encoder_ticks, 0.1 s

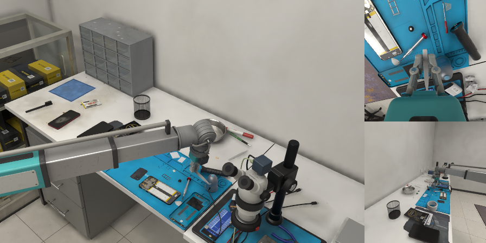R joints -16 182 182 11 -92 78, 850 264 90, -10 17 -98, 88 48 0, 8. Torso joints 536. Camera 683 -737 1016, 9 81 -58, 100 -9 3
1868,182,182,2174,999,2931,8,536

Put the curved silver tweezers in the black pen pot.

1859,181,181,2197,1016,2936,5,536
